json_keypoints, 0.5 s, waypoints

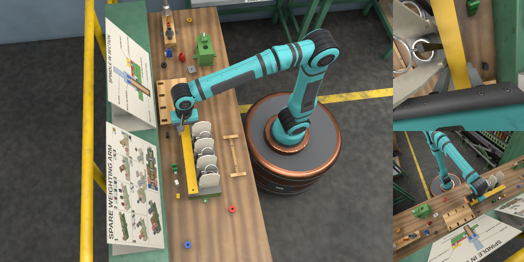R 662 -125 918, 7 16 -98, 91 -42 0, 40. Camera 975 458 2227, -24 -38 -89, -85 53 0
{"arm": {"points": [653.6, -143.9, 1035.7, 635.1, -112.6, 917.5, 689.2, -137.4, 917.5]}}

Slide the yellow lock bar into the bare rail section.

{"arm": {"points": [652.6, -145.6, 1026.8, 652.4, -120.2, 909.1, 671.0, -128.5, 909.1]}}
